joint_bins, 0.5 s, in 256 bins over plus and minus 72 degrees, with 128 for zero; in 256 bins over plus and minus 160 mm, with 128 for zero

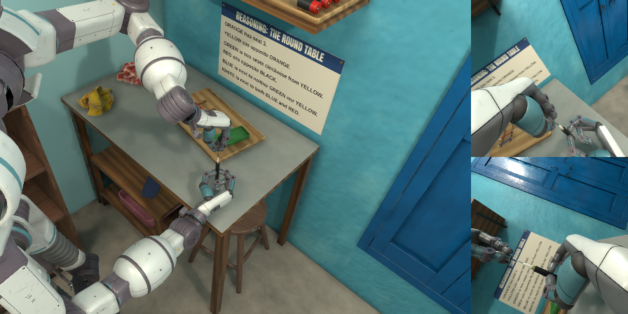R joints 16 10 -42 85 0 20 109, 570 193 105, 13 96 25, 99 -14 2, 0, tips 24 43 134, 27 69 136, 8 56 79. L joints 85 53 -95 132 31 -95 107, 560 187 234, 9 3 -100, -89 -44 -9, 0, tips 21 -47 153, 34 -65 155, 8 -68 154. Torso joints 557. Base. Camera 368 -681 1110, 20 67 -72, 98 -20 8

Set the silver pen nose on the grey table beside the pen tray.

128 128 128 128 128 128 128 0 128 128 128 128 128 128 128 128 128 134 144 124 119 130 176 86 0 128 128 128 128 128 128 128 128 128 127 128 128 128
